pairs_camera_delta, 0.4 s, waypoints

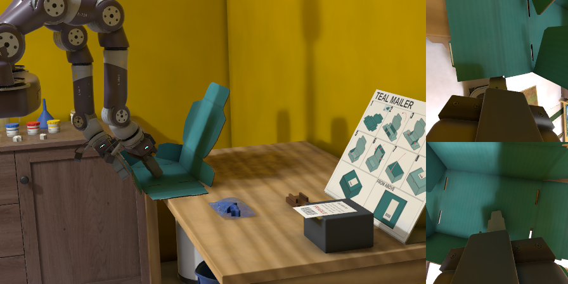R -165 88 2086, 47 74 49, 58 15 -80, 0. L -286 105 2281, 59 79 -14, -3 -16 -99, 0. Base. Camera 1322, -4 -98 -21

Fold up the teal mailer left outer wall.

R: position x=+0 y=+9 z=+2 rotation rx=-0.3 ry=-0.1 rz=+0.5 grip=+1 | L: position x=+1 y=-18 z=-7 rotation rx=+0.0 ry=+0.0 rz=+0.1 | base forward=+0 left=+0 turn_left=+0.0
